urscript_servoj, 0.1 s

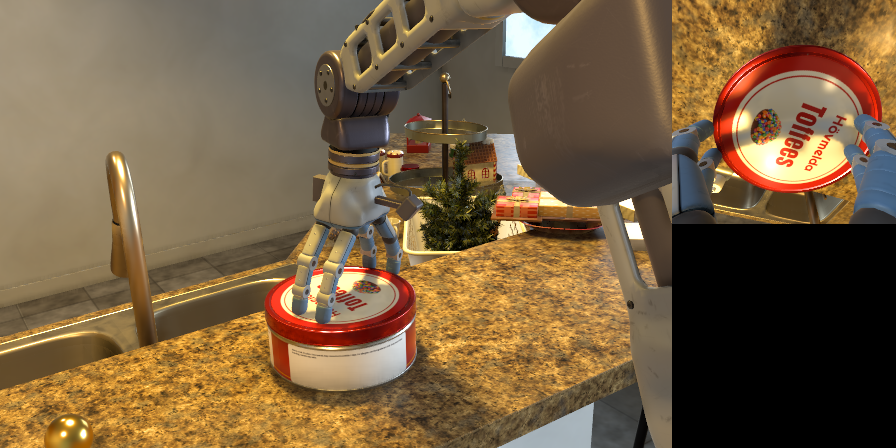R joints 3 19 98 5 59 -121, 763 -13 84, 5 7 -100, -43 90 4, 126, tips 17 -79 140, 18 81 142, -18 76 144, -18 -79 143. Torso joints 517. Camera 29 419 477, 82 -47 -34, -51 -86 -5
servoj([0.0571, 0.3403, 1.7189, 0.0821, 1.0351, -2.1110])
rq_move(0)
set_thumb([0.017, -0.079, 0.140])
set_index([0.018, 0.081, 0.142])
set_middle([-0.018, 0.076, 0.144])
set_ring([-0.018, -0.079, 0.143])
set_torso([0.517])

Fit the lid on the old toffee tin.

servoj([0.0455, 0.3451, 1.7387, 0.0609, 1.0028, -2.0912])
rq_move(4)
set_thumb([0.019, -0.063, 0.147])
set_index([0.018, 0.051, 0.151])
set_middle([-0.018, 0.049, 0.151])
set_ring([-0.018, -0.049, 0.151])
